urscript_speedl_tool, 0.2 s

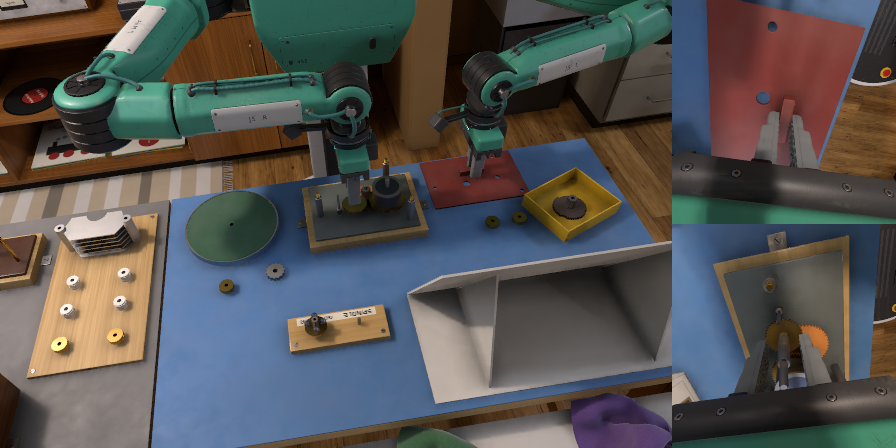R -20 701 684, 0 100 0, -13 0 99, 32. L 220 765 790, 0 100 0, -14 0 99, 12. Base. Camera 784, -5 76 65, 100 7 0

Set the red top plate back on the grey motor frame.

speedl(in_tool([-0.001, -0.004, -0.167, 0.00, 0.00, 0.00]), a=5) # right
rq_move(180) # right
speedl(in_tool([0.000, 0.000, 0.000, 0.00, 0.00, 0.00]), a=5) # left
rq_move(255) # left
set_base([0.000, 0.000, 0.00])
